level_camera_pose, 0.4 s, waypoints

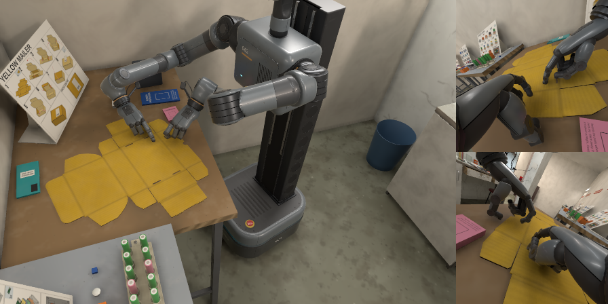R -288 948 991, 26 96 -9, 50 -22 -84, 0, tips 35 77 94, 30 110 120, 6 40 64, -13 38 59. L -164 933 974, -28 96 -1, 44 14 88, 30, tips 17 -14 108, 27 -78 109, 6 -44 75, -13 -40 67. Base. Camera 1743, 4 72 69, 100 -5 0
R428737498526596491550478416000t500500500i500500500m500500500r500500500 L459733493472596499544514588030t500500500i500500500m500500500r500500500 B500500500

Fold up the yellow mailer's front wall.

R428740498525597495551482416000t500499500i499488504m500500501 L457737492472596504544509589030t500499500i501500500r500501500
